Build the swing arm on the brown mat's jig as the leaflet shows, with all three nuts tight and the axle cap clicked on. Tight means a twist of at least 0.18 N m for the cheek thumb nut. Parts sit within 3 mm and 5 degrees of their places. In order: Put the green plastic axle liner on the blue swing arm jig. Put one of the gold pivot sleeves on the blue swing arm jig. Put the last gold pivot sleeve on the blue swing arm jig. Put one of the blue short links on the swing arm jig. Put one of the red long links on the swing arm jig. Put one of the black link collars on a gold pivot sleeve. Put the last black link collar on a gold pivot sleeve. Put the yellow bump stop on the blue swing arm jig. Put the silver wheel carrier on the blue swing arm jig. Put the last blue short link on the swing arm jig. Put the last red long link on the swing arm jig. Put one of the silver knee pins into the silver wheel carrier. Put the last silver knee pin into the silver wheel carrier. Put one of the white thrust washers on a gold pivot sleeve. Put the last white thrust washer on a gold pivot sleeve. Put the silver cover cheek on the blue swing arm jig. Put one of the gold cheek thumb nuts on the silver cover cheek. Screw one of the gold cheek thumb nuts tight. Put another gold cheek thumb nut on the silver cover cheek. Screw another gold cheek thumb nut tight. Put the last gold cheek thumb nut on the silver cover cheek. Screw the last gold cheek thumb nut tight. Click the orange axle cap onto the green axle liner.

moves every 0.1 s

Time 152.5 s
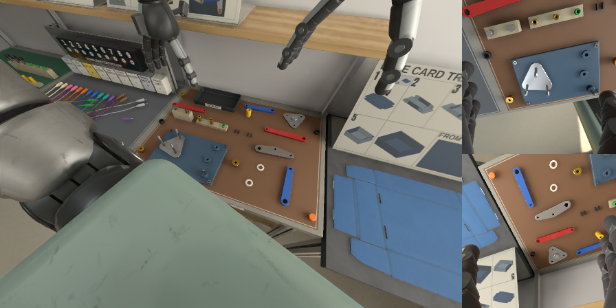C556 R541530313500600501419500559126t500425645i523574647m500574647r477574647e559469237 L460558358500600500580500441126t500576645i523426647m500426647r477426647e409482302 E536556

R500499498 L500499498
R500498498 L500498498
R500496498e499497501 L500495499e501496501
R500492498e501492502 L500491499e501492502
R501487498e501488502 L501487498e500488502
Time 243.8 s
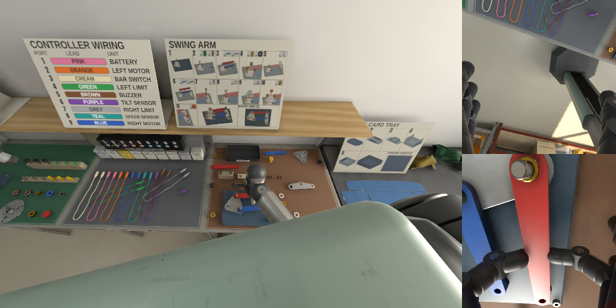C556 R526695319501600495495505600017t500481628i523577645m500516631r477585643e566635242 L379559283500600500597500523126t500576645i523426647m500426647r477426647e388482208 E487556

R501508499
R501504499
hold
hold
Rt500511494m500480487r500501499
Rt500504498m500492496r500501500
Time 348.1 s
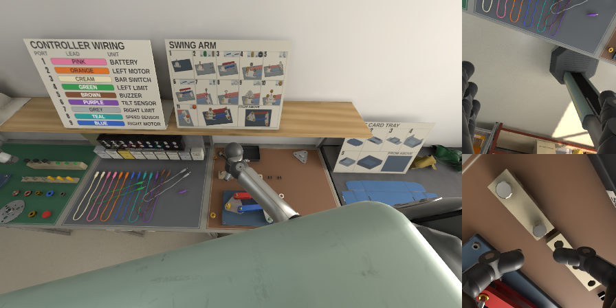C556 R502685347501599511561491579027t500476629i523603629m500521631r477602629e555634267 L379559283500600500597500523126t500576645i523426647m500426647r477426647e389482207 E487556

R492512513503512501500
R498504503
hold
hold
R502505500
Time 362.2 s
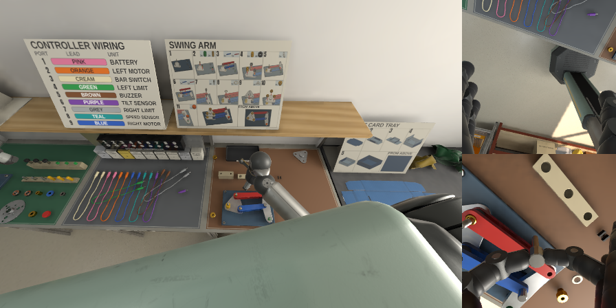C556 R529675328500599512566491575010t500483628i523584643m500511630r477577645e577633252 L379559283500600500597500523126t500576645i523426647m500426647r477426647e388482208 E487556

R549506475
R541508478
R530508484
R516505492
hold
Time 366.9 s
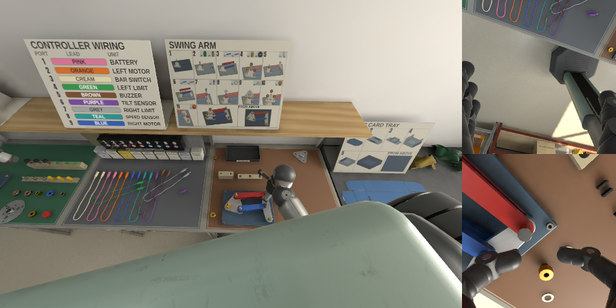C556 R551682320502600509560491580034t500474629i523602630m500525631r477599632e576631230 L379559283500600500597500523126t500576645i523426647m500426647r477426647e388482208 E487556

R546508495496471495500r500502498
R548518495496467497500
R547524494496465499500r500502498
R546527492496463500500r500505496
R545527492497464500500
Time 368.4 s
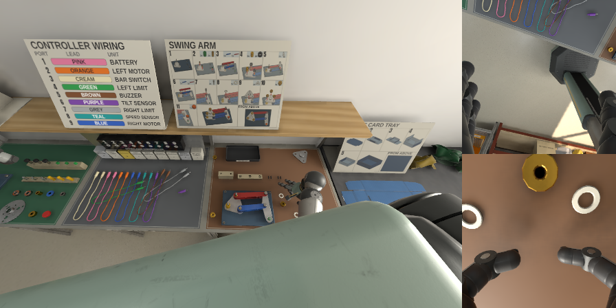C556 R582698317500600501449499586035t500473629i523602629m500526631r477601631e550633232 L379559283500600500597500523126t500576645i523426647m500426647r477426647e388482208 E487556

R463492513500477499500
R471501510499482499500
R481511507499487501500
R491510503500493501500
R497503501
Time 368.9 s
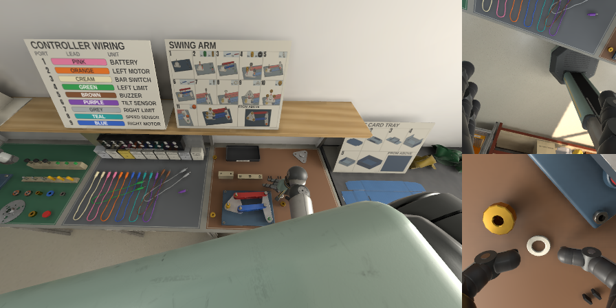C556 R568700322501600500425501566035t500473629i523602629m500526631r477601631e555634232 L379559283500600500597500523126t500576645i523426647m500426647r477426647e388482208 E487556

hold
R501499499500500501500
hold
hold
hold
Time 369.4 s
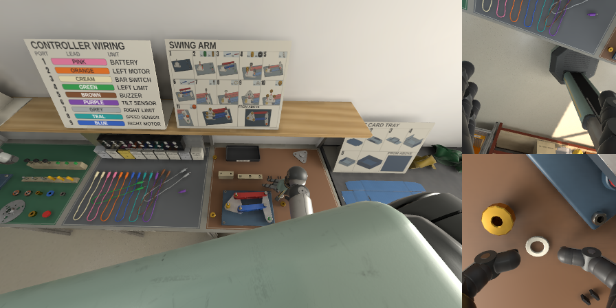C556 R568700322501600500425500566035t500473629i523602629m500526631r477601631e555634232 L379559283500600500597500523126t500576645i523426647m500426647r477426647e388482208 E487556

hold
R501500500
hold
R501500500
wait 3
R501503499
R501507499
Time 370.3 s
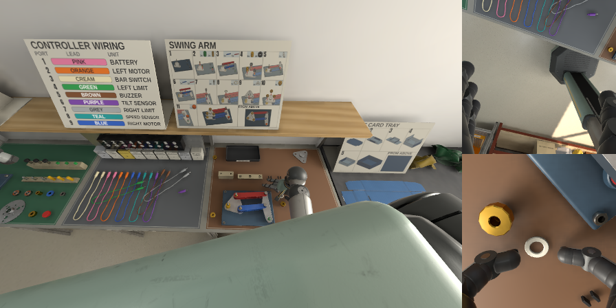C556 R568701322501600500425500566035t500473629i523602629m500526631r477601631e555634232 L379559283500600500597500523126t500576645i523426647m500426647r477426647e388482208 E487556

R501507499
R500505499
R500503499
Rr500502498
hold
Rr500503497
Rt500502500m500499501
Rt500505500m500496500r500502498
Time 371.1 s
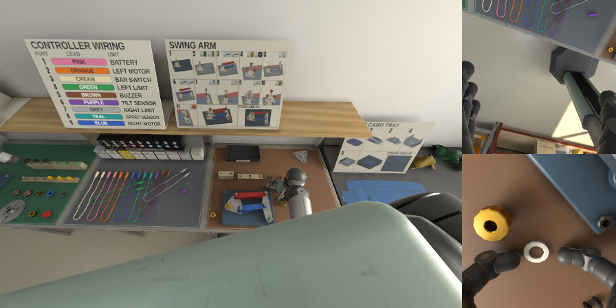C556 R568702322501600501425500566034t500473629i523602629m500525630r477601631e555634232 L379559283500600500597500523126t500576645i523426647m500426647r477426647e388482208 E487556

hold
Rm500496500
Rt500503500m500496500
Rm500496501
Rt500503501m500496501
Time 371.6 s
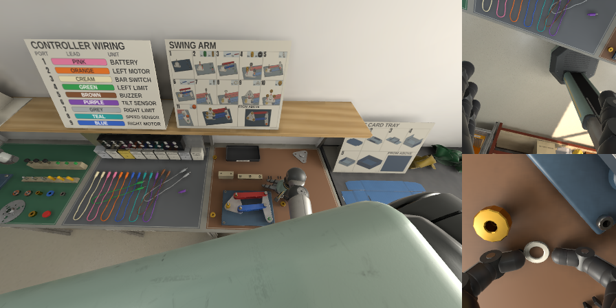C556 R568702322500600501425500566024t500478629i523602629m500519630r477600631e555634232 L379559283500600500597500523126t500576645i523426647m500426647r477426647e388482208 E487556

Rt500503500m500496500
Rt500504500m500495500
Rm500495500
Rt500499500m500499500
Rt500501499i500497503m500496498r500500499
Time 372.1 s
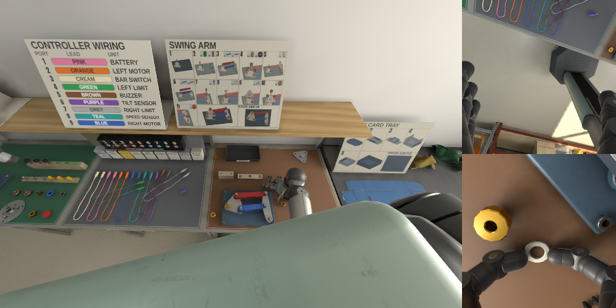C556 R568702322501600501425500566018t500480629i523602629m500516631r477600631e555634232 L379559283500600500597500523126t500576645i523426647m500426647r477426647e388482208 E487556

Rt500502498i500494505r500497503
Rt500504499i500494505m500495498r500495504
Ri500494505r500494505
Ri500494505r500493506
hold
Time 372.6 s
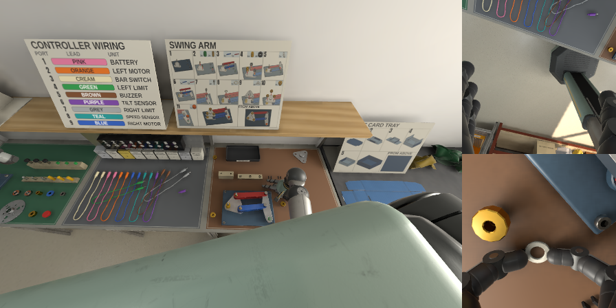C556 R568702322500600501425499566017t500480629i523599632m500515630r477599633e554634232 L379559283500600500597500523126t500576645i523426647m500426647r477426647e389482208 E487556

Ri500494505m500495498r500493505
hold
Ri500493505
hold
Rr500494505
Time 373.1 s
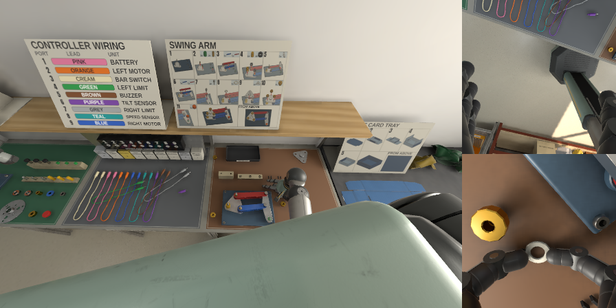C556 R568702323500600502425498566016t500480629i523597634m500515630r477597634e554634232 L379559283500600500597500523126t500576645i523426647m500426647r477426647e389482208 E487556

Re508501504
Re510502505
R502498498e512502505
R502494498e514502504
R501491497t500503498i500493505e515501502
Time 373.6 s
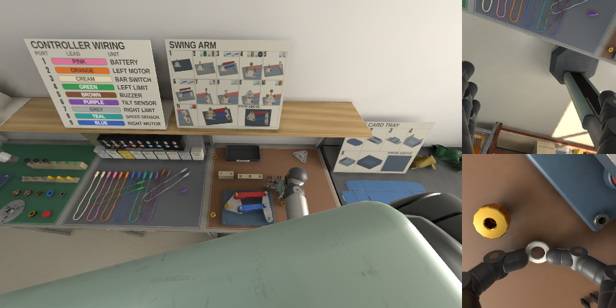C556 R568701322499600501425499566016t500481629i523594636m500514630r477594637e555634233 L379558283500600500597500523126t500576645i523426647m500426647r477426647e389482208 E487556

R499488499500497499500i500493504e512499499
R492477505506485500500
R484464509511472500500i500495503
R476458508512463498500i500495503
R471459502510458497500
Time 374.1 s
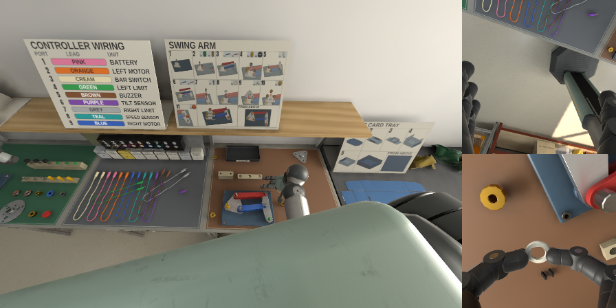C556 R561686325498599514406494534016t500481629i523585642m500514630r477591639e555633227 L379559283500600500597500523126t500576645i523426647m500426647r477426647e388482208 E487556

R466466487502455497500
R461473474495454497500
R459478468492453497500e509499495
R457483467491452498500e505500499
R456494472494451498500e503500501
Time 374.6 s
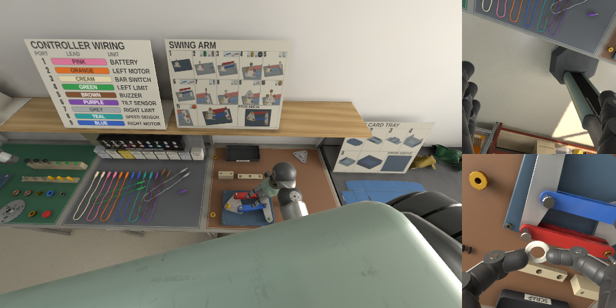C556 R539672312495600504414498449016t500481629i523583643m500514630r477591639e560631222 L379558283500600500597500523126t500576645i523426647m500426647r477426647e388482208 E487556

R455506478497451497500e505501503
R453516482499451497500e510503509
R455520485500454498500e511504515
R462519488500461498500e506504515
R471515491500470499500
